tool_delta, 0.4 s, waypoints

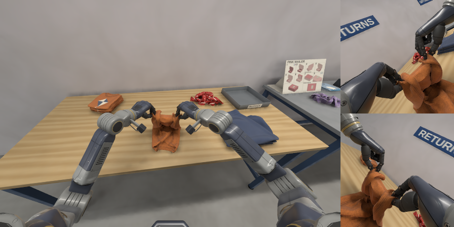R 46 402 458, -32 83 45, -48 -56 67, 0, tips 16 37 125, 24 50 126, 7 52 126, -10 43 56, -22 42 51. L -100 402 466, 27 83 49, -40 56 -73, 0, tips 17 -40 124, 25 -55 125, 6 -47 124, -10 -43 56, -22 -42 51. Base. Head 0 40. Camera 1386, 0 65 76, 100 0 0

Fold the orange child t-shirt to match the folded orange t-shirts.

R501500499500500500500t505545474i493479489m497479487r500500500l500500500 L500501499500500500500t504462478i494520490m498515489r500500500l500500500 B499500500
